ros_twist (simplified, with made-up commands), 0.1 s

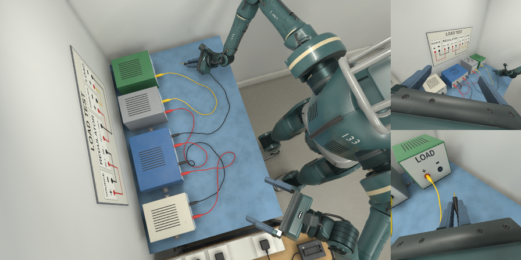R 347 -591 64, 63 -53 -57, -62 -78 4, 11. L 425 100 496, 58 -75 -30, -81 -56 -18, 110. Base. Camera 560 69 1291, -7 -27 -96, -90 43 -5

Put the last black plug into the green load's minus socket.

right_twist: {linear: {x: 0.136, y: -0.101, z: 0.001}, angular: {x: 0.07, y: -0.03, z: 0.64}}
right_gripper: {position: 0.000}
left_twist: {linear: {x: 0.000, y: 0.000, z: 0.000}, angular: {x: 0.00, y: 0.00, z: 0.00}}
left_gripper: {position: 0.110}
cmd_vel: {linear: {x: 0.000, y: 0.000}, angular: {z: 0.00}}
